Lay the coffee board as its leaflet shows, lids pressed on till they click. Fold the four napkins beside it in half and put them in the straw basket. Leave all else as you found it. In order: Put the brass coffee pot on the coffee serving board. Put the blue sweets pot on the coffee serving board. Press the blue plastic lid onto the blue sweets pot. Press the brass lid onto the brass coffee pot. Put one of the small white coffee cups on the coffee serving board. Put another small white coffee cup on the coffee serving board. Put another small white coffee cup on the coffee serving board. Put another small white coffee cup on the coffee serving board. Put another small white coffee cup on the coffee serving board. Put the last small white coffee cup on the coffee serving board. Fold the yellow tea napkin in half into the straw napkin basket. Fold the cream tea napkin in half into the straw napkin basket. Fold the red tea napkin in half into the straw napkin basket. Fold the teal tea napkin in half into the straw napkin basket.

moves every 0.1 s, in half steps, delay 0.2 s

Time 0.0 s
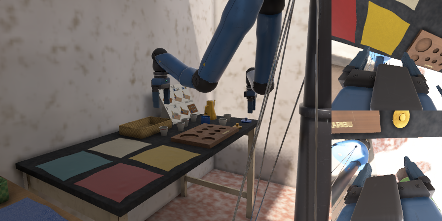C510 R630573653500600500546499589094e618524575 L493544565500600500546500589094e536510502

hold
B500498500
B501493498
B503485496
L502500504 B504478495
B505471494
B507465492
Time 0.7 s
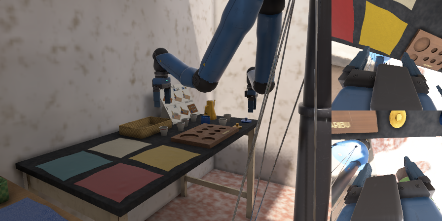C510 R633572657500600501546499589094e620524578 L495544569500600500546500589094e537510505

R502502504 B508459491
B508455490
B508450489
B509447488
B510444487
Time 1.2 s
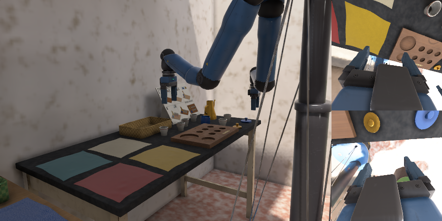C510 R645573678500600500549499587094e628524597 L504545595500600500549500587094e544510527

B510443487
B510441487
B510441487
B510442487
B510444487
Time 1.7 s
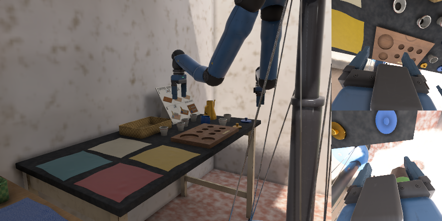C510 R664573707500600500554500584094e643524626 L519544631500600500554500584094e555510561

B510446488
B509450488
B508454489
B507459491
B506464492
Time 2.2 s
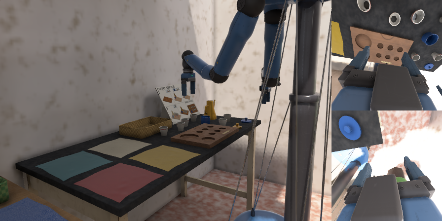C510 R684573733500600500558500582094e659524654 L535545664500600500558500582094e568510593

B505470493
B504477495
B503484497
B502491498
hold
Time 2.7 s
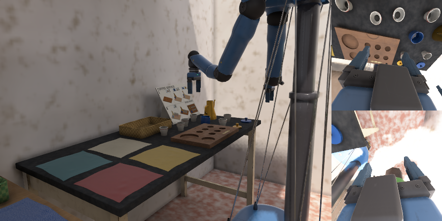C510 R695573748500600500560500580094e670524671 L545544683500600500560500580094e577510612

hold
hold
hold
hold
hold
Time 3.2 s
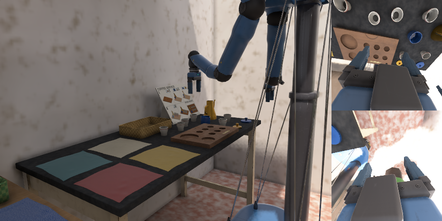C510 R696573748500600500560499580094e671524673 L546544683500600500560500580094e578510615

R490498502500506500500 L496502489502502501500
R474494503500512500500 L489504473505506503500
R452490504500520500500 L481510451509510504500
R434486504500528500500 L474514434510512507500
R426484507500532500500 L469516426512516508500
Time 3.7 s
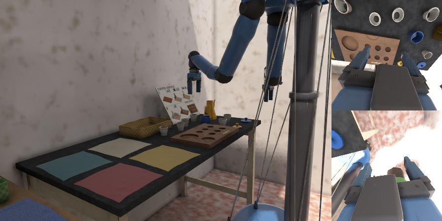C510 R692573749500600500565500576094e670525673 L544545680499600503562499578094e578512612

R422484510500534500500 L468516423514516507500
R422484512500536500500 L470516424513516506500
R422486512500536500500 L470516424512516508500
R422486510499536502500 L470516424514516509500
R422484510501536503500 L471516422514516509500
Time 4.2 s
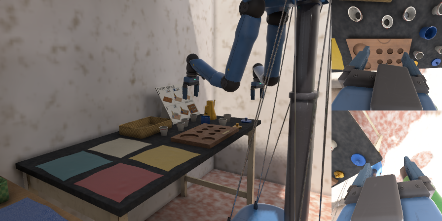C510 R671568751501600500586499551094e666525673 L536550659494599516574494567094e582522592

R422484510502536501500 L473516421512516508500
R423486508500534500500 L473518421512516508500
R423486508499534502500 L472518423514516509500
R421488509499536502500 L475518422514516509500
R421488509500536500500 L480520422514516509500
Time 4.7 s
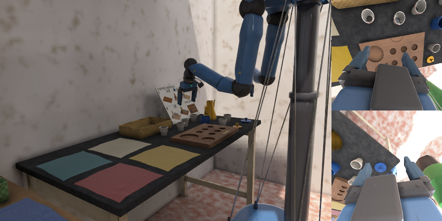C510 R649564754501600500598499520094e661524677 L528554637490595530584492554094e591526574

R421490507500536500500 L481520423512516508500
R422492505499536502500 L481520423512516508500
R420492504501536503500 L482522421514518509500
R420494504502534501500 L485524420514516509500
R420496504500534500500 L485522420512516508500
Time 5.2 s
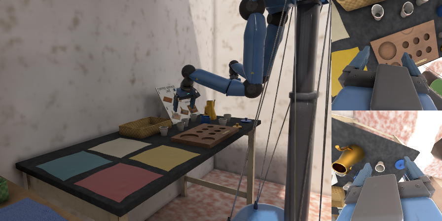C510 R627562756500600500599500485094e654521683 L522560616489589544592492539094e602527567

R421498503500536500500 L487522421512516508500
R420500502500536500500 L484522422512516508500
R420500502499536502500 L485522420512516508500
R420498502501534503500 L485522420512516508500
R424498502502534501500 L488522423512516508500
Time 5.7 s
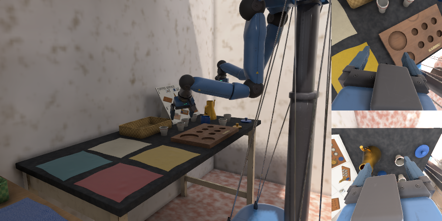C510 R604561757501600500588499453094e645517689 L518566593491581557597495523094e603527568

R429498500500532500500 L489518430512516508500
R447498499499524502500 L492514447508512506500
R467498500501514503500 L494508466503506504500
R487500500500506500500 L498502486
R497500501500502500500 L502500496500502500500
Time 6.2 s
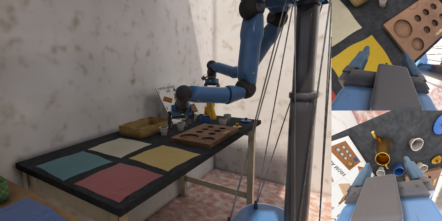C510 R586561757500600500572500430094e634512694 L514571575494574567600500510094e593527565

hold
R502500501
hold
hold
hold
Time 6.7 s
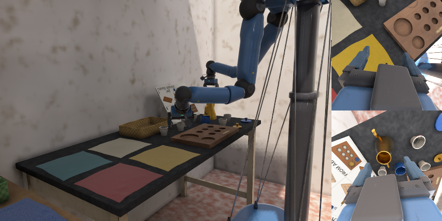C510 R585561758500600500570500429094e633511694 L514571574494574567600500508094e592526564

R500498500
L500498500
hold
L498500499
hold
R500502500500498500500
R500508500500496500500
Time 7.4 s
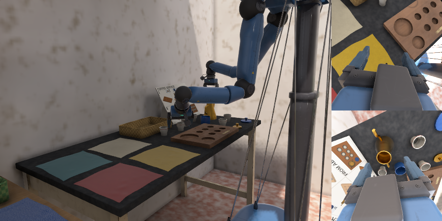C510 R585561758500600500571500429094e633511694 L514571574494574567600500508094e592526564

R496516503500492500496
R496524505500488500500
R496528505500486500493
R496532505500488500500
R496534503500492500490
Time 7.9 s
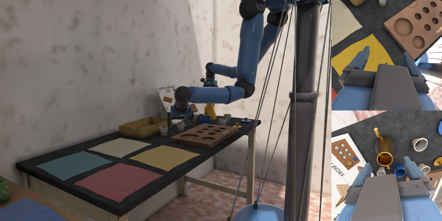C510 R584565758500600500576500435094e633511695 L514571574494574567600500508094e592526564

R499534502
R500532500502500501497
R500532500
R501528498
R500518500
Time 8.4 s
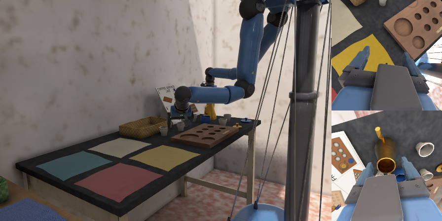C510 R584575759500600500579500438081e632510696 L514571574494574567600500508094e592526564

R500508500
R500502500
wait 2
R502500501500500500460
R502500501500500500460
R500498500500500500460
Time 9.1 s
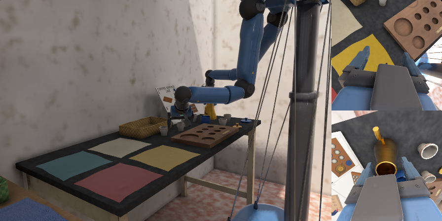C510 R584579759500600501579500438081e632510696 L514571574494574567600500508094e592526564

hold
R500500500500500500460
R500500500500500500460
R501500498498500499490
R504500497498500499490
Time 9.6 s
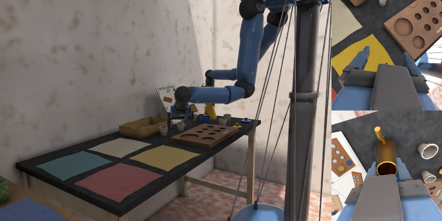C510 R583578759500600501579501438052e632510696 L514571574494574567600500509094e592526564

R504500497500500500490
hold
hold
hold
hold
hold
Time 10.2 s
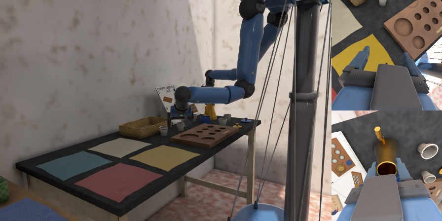C510 R584578759500600501579501438052e632510696 L514571574494574567600500508094e592526564

hold
R501490498
R501478498
R499456502
R500440500
R499430497
R495432491500498500500
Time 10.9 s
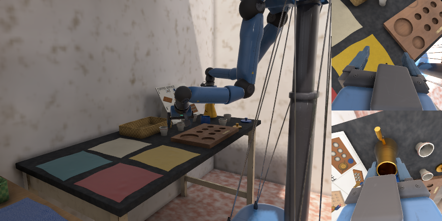C510 R584572759500600500579500438052e632510695 L514571574494574567600500508094e592526564

R490446475500488500500
R482464458500476500500
R475482442500470500500
R471492431500466500500
R471496426500464500500
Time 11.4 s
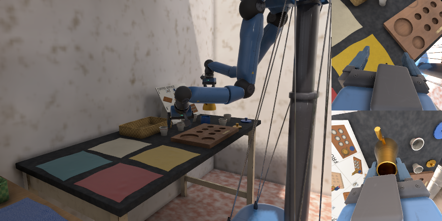C510 R581559752500600500586500448052e632511692 L514571574494574567600500508094e592526564

R470496428499464502500
R470498428497464501500
R470498428500464500500
R470498428500466500500
R470498428500466500500
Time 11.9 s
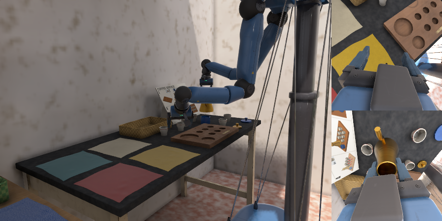C510 R572558732500600500598500481052e632516682 L514571574494574567600500508094e592526564

R470496428500464500500
R470496428500464500500
R470498428498464499500
R470498428497464501500
R470496428499466502500
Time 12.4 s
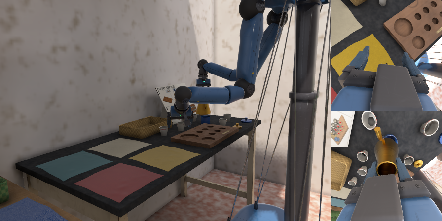C510 R563559712500600500599500515052e631518674 L514571574494574567600500508094e592526564

R470496428500466500500
R471496426500464500500
R472496427500464500500
R472498427500464500500
R472498427499464502500
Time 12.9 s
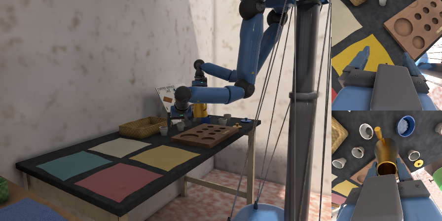C510 R555559692500600500588500548052e628518667 L514571574494574567600500508094e592526564

R475498426499466502500
R477496427500466500500
R477496427500464500500
R475498426498464499500
R476498424498464499500
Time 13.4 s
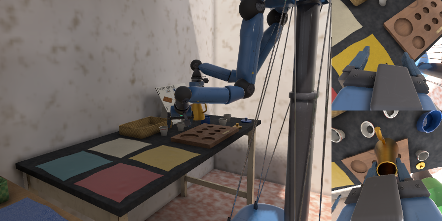C510 R547559672500600500566500575052e625518660 L514571574494574567600500508094e592526564

R478498425500464500500
R480498426500466500500
R478496425499466502500
R480498426499464502500
R480498426500464500500
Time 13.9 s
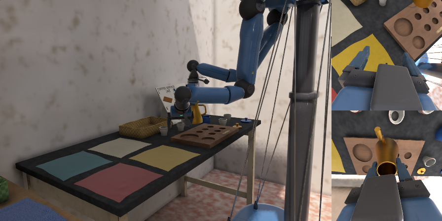C510 R540559651500600500537500593052e619515653 L514572574494574567600500508094e592526564

R478498425500466500500
R478498425500466500500
R480498426500464500500
R480500431499466502500
R485514448497476501500
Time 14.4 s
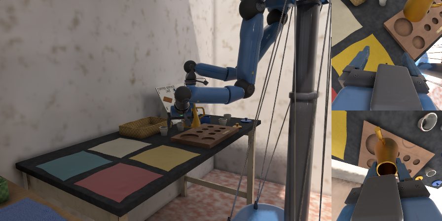C510 R534560630500600500503500600052e613510645 L514572574494574567600500508094e592526564

R493528468498484499500
R498534486
R499534497 L502498501
R500524500
R502514501
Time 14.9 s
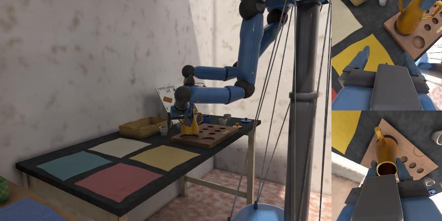C510 R531567619500600500486501599052e609506639 L514572574494574567600500508094e592526564

hold
hold
R500496500
hold
hold
R500498500
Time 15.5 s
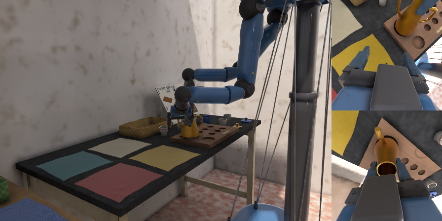C510 R531570619500600499486501599052e608506639 L514571574494574567600500508094e592526564

R497500501
R497502501
R496504503
R497508501
R498510499
R502512501
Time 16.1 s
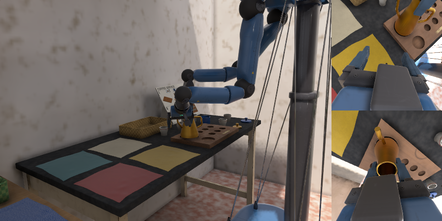C510 R530572620500600499486501599052e608506639 L514571574494574567600500508094e592526564

R502510501
R502508501
R501504498
hold
hold
